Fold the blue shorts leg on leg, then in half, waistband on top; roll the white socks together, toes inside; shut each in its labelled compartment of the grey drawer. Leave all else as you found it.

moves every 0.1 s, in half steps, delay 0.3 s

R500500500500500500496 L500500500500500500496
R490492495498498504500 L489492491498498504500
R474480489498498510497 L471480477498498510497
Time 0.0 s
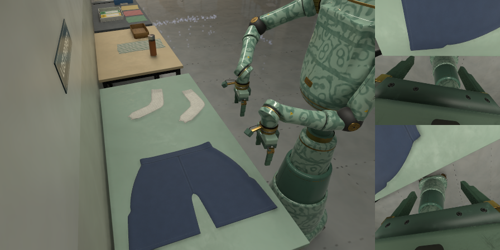C538 R560693521500600500492500600110e586606580 L572692438501600501492499600110e643646434

R461470484498496513500 L459470470498496513500
R459468481498496515496 L454468464498496515496
R459468481496496517500 L452468462496496517500
R456466481496494517495 L451466463496496517495
R454464479496494517500 L450464462496496517500
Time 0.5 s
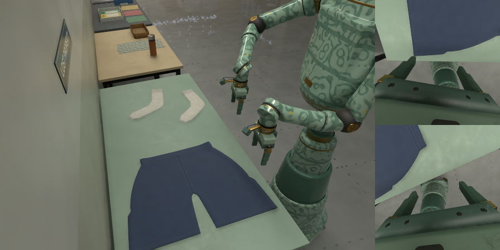C538 R554688519492600499490501599099e585604580 L565687433493600499489500599099e640645432

R452462479496496517496 L448464461496494517496
R452462479496496517500 L447462459496494520500
R450462478498494518495 L447462459496494520495
R450460478496494520500 L447460456496496520500
R450460478495496518495 L444460456496496520495
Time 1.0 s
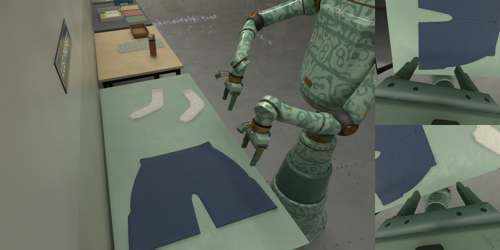C538 R541678513477597495485502599090e582600578 L550678422478597495485502599090e634643425

R449460479496494520500 L446460458496494520500e474482465
R450460478496494520496 L446460458496494520496
R450458478496494520500 L446458458496494520500
R452460479496494517496e495496488 L447458456496494520495
R452460479496496517500 L448460458496496520500
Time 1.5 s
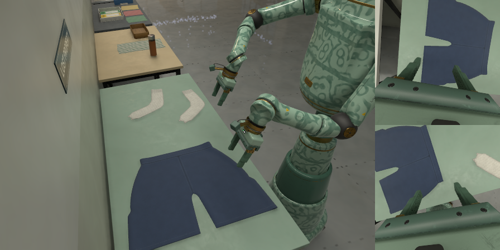C538 R527668507460591490479502598076e579596574 L535667410461591490479502598076e626639417

R452462479496496520495 L448462461496496517496
R453462478496494520500 L450462459496494517500
R456462478496494517496 L451462461496494520496
R457462482496496517500 L452462462495496518500
R459464481496496517497 L455464465496496517497
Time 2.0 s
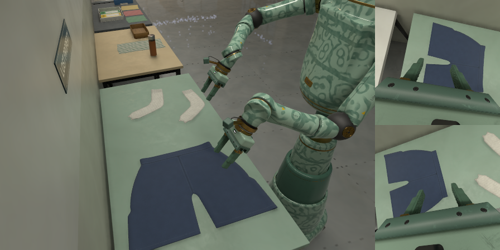C538 R513657501446583484474502597067e577594571 L520656398447583484474501597067e619633409

R460466482496496517500 L458466465498496515500
R461466484496496514500 L459468467498496515500
R475474487498496510500 L471476477497498511500
R490488495 L489490491
hold
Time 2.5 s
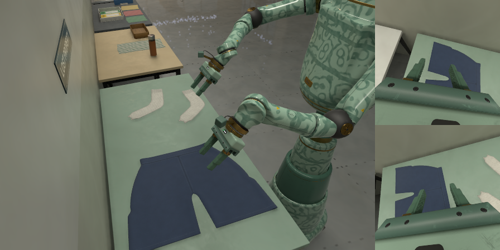C538 R502648496436574480470500595060e575592566 L508648388436574480470500595060e613627405

hold
hold
hold
hold
R501504499e500506500 L501504501e500506500
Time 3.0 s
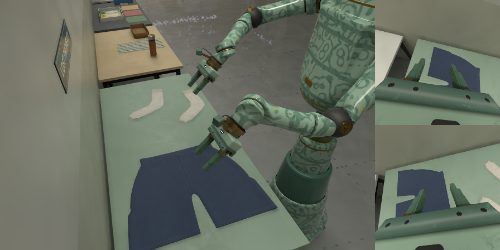C538 R498645494433571478468500595060e575591565 L504645385433571478469500595060e611625403

R503512500e499510501 L501512501e500516503
R501520501e497514500 L501520499e498524504
R499528501e497518500 L500526500e500530506
R500536500e497526500 L500534500e500538506
R501540499e497532500 L500542500e500544506
R501548499e497536500 L501548501e500546506
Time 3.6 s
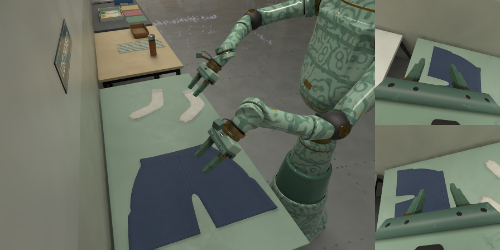C538 R498648494433571478469500595060e574593565 L504648385433571478469500595060e611628404

R500548500e497538500 L501548501e501546504
R501546501e497538500 L500546500e501546504
R501540501e496536501 L501540499e498544504
R500538500e496536501 L503538500e500544503
R500540500e496536501 L501538501e500544503
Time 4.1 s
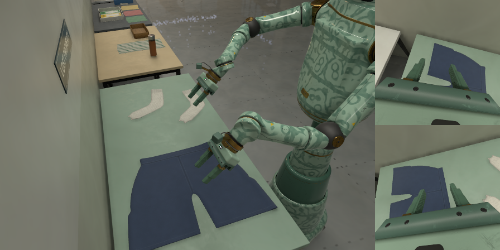C538 R498661494433571478469500595060e573602564 L504661385433571478469500595060e610640405

R503542500e496538501 L500542500e498544504
R503538500e497536503 L500540500e497542503
R500536500e496534501 L501536501e499542501
R500540500e496536501 L501538501e499544501
R501540499e494538503 L500540500e497544503
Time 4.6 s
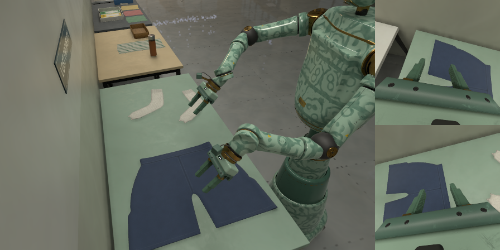C538 R498673494433571478469500595060e572613565 L504673385433571478469500595060e610652406

R501540501e494538503 L500542500e498546504
R501540501e494538503 L500538500e497544503
R500542500e494538503 L503540500e499544501
R500538500e494536503 L501538499e497544503
R501536499e493536504 L500538500e497544503
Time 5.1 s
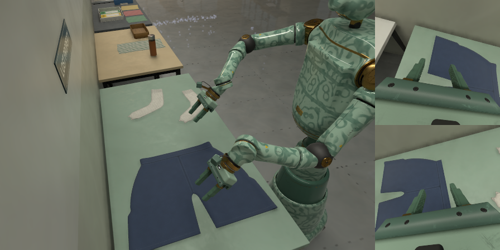C538 R498684494433571478469500595060e571623565 L504685385433571478469500595060e610664407

R501538499e493538504 L500538500e497544503
R501542501e494538503 L501540501e497546503
R501542501e493538504 L501542501e497546503
R500540500e493538504 L500540500e497546503
R500538500e491536502 L500538500e497546503
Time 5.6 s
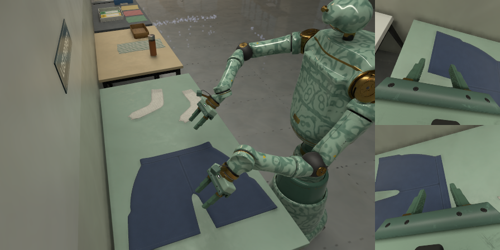C538 R498696494433571478469500595060e569633566 L504696385433571478469500595060e609677408

R500538500e493536504 L500540500e497546503
R501538501e493538504 L501540501e498546504
R501538501e491536505 L501536501e497546506
R500536500e490536504 L501536499e496546504
R501538499e490536504 L501538499e496546504
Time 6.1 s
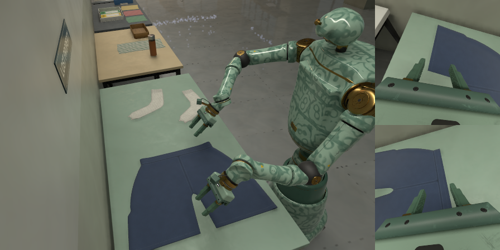C538 R498707494433571478469500595060e567644567 L504707385433571478469500595060e609690408

R501536499e490534504 L500536500e496546504
R501530501e488530505 L501530501e494546505
R501522501e490524507 L501520501e493540507
R500512500e493514504 L500512500e494526505
R501504499e497504500 Le497510506
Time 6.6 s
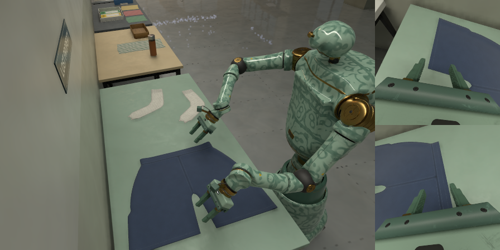C538 R498717494433571478469500595060e564654568 L504718385433571478469500595060e608703409

R503500500 L503500500
hold
hold
hold
hold
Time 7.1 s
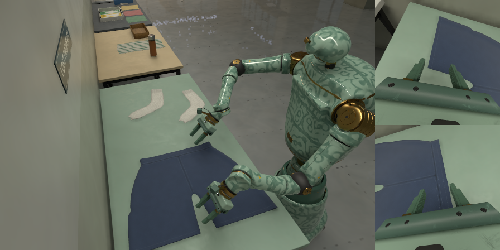C538 R498719494433571478469500595060e563657569 L504719385433571478469500595060e606709411

B501500500
B504501500
B507502500
B511502500
B514503500
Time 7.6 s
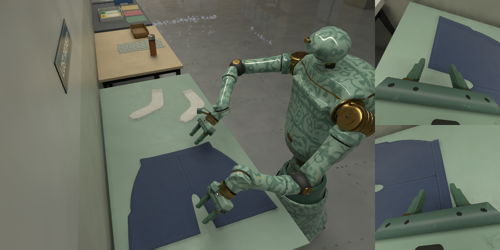C538 R498720494433571478469500595060e563657569 L504720385433571478469500595060e606709411

B517503500
B519504500
B521504500
B522504500
B523505500
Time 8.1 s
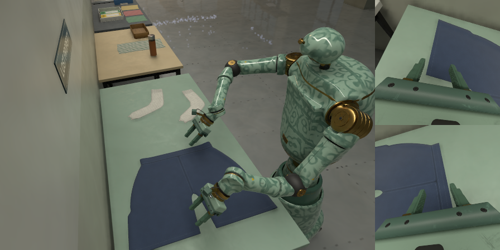C538 R491720492433571478469500595060e556657567 L496720383433571478469500595060e600709409

B524505500
B523505500
B522505500
B522504500
B520504500
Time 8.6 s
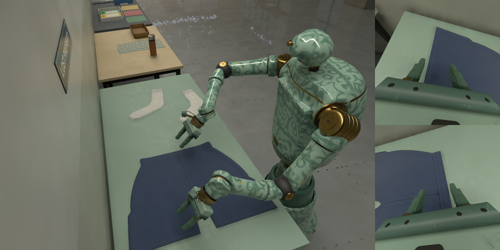C538 R478720488433571478469500595060e544657563 L484720380433571478469500595060e588709405

B517504499
B514503499
B511502500
B508501500
B505501500
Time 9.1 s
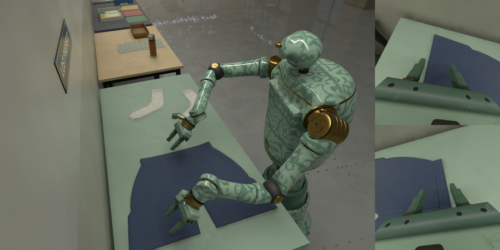C538 R467720485433571478469500595060e533657560 L473720377433571478469500595060e576709402

hold
hold
hold
hold
hold
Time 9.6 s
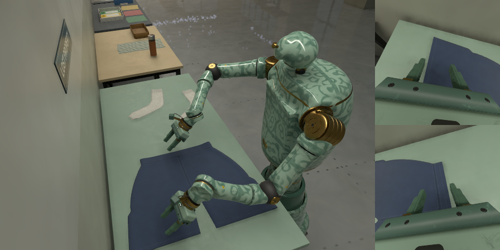C538 R465720484433571478469500595060e529657559 L470720376433571478469500595060e573709401

hold
hold
B501500500
B505501500
B510503500
B514504500
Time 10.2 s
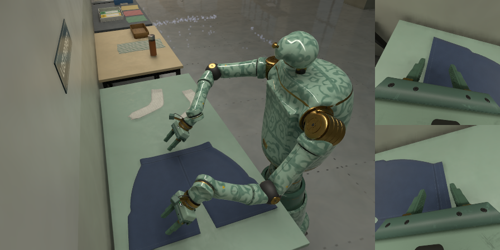C538 R465720484433571478469500595060e529657559 L470720376433571478469500595060e573709401

B517504500
B517504500
B515504500
B511503500
B506501500
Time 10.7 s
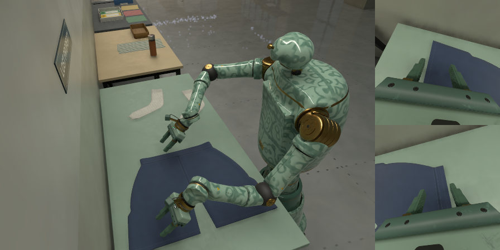C538 R460720483433571478469500595060e523657557 L465720374433571478469500595060e567709399

hold
hold
hold
hold
R482510492 L481512493
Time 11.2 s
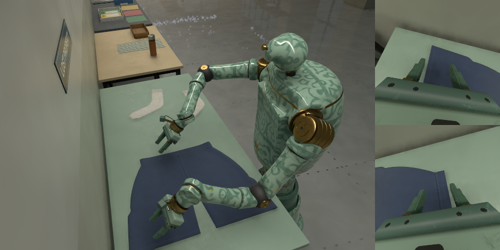C538 R454720481433571478469500595060e519657555 L460720372433571478469500595060e562709398

R461522484499500501500 L461522489500500503500
R450530478500500503500 L450530486
R447530477500500503500 L447532486500500503500
R449528479498500504500 L447530486498500504500
R449528479 L447528486
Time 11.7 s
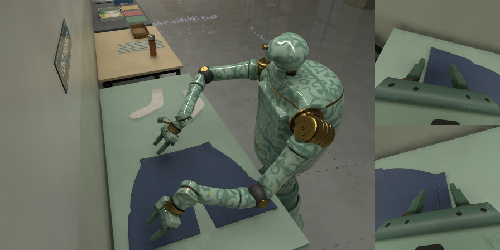C538 R450722479433571478469500595060e518659552 L455722371432571478469500595060e560707396

R450528478 L450528486
R456524481500500503500 L455526486500500503500
R475512490 L475514493
R494502497
R501498499499500501500 L501496501499500501500
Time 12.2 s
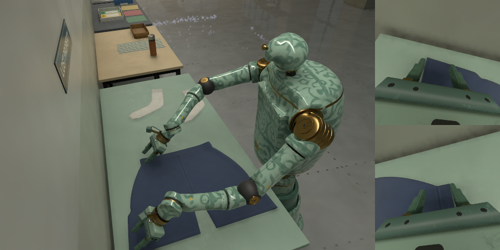C538 R435731473432569478469500595060e518667535 L440732367431569478469500595060e549697394

hold
hold
R501506499 L500510503
R504512499 L497518506
R506516497 L494518505
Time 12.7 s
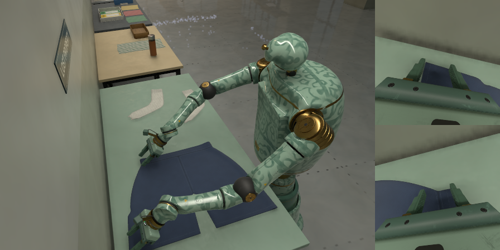C538 R432733472431568477469500595060e519669530 L437733366430568477469500595060e546693394

R504516499 L496516504
R503510500 L500510503
hold
hold
hold
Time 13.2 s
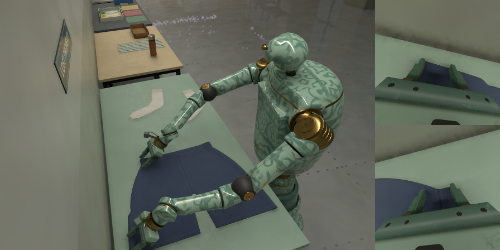C538 R432736471431568477469500595060e520671529 L436738367430568477469500595060e545692394

hold
hold
L500498500
R501498501
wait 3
R503500500 L501500501
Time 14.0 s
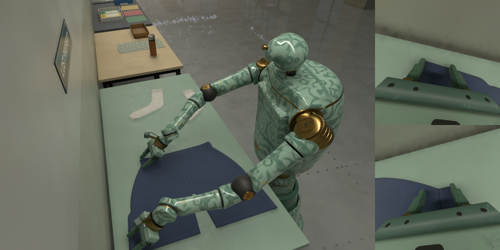C538 R433737471431568477469500595060e520671529 L436738367430568477469500595060e545692394

R503504500 L501502501
L500506500
R500504500 L500506500500498500500
R500504500 L503506500
R501504499 L501504499
R501504499 L501504499
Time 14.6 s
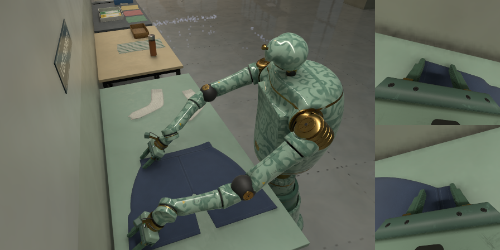C538 R433737472431568477469500595060e520672529 L436739368430568477469500595060e544691394

R501506501 L500506500
R501506501 L501508501
R501506499 L503508500
R500506497
R500506500
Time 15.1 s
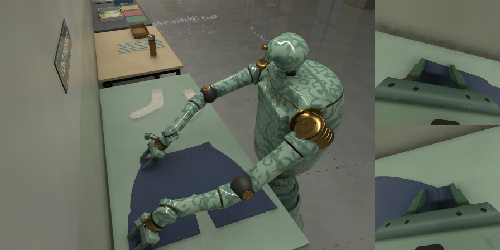C538 R433739472431568477469500595060e521673528 L436740367430568477468500595060e544691395

R500506500500500500500
hold
hold
R500504500499500499490 L500508500501500499490
R500504500499500499490 L500508500501500499490
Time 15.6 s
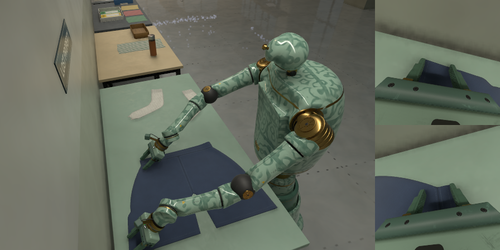C538 R433739472430568477469500595060e521673527 L436740368430567477468500595060e544691395

R500506500
R500506500500500500503 L503508500500500497503
R500504500500500500495 L503508500500500497495
hold
hold
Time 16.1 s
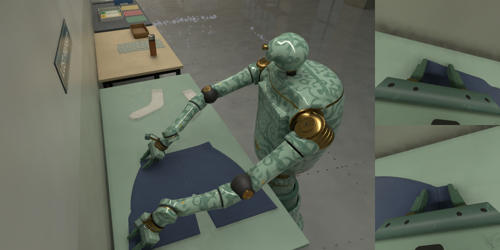C538 R433739471430568477469500595050e521673527 L436740368430567477468500595051e544691395

R501506501 L501506499
R501506501500500497492 L501508499501500499492
hold
R500506500500500497494 L501506499501500499494
hold
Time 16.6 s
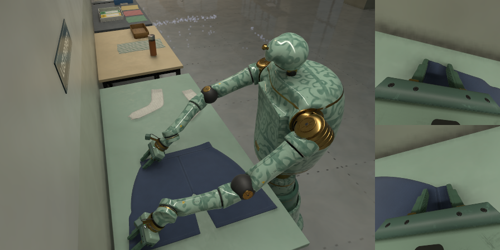C538 R433739471430567477469500595038e521673527 L436740368430568477469500595038e544691395

R500506500500502500493 L500508500500500497492
R500504500
R501504501499500499493 L501508501501500499494
R500506500
R499506501501500499492 L501508499501500499492
